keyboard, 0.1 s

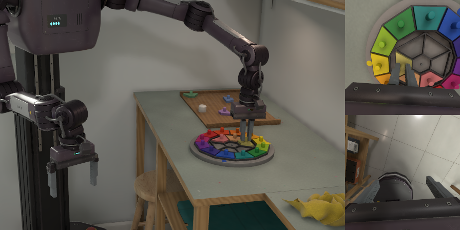R -250 654 1265, 0 100 0, -79 0 -62, 110. L 269 641 1636, 0 100 0, -99 0 -16, 12. Base. Camera 1465, 1 33 94, 100 -3 0

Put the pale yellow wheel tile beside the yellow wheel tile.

L> a1 f2 x11
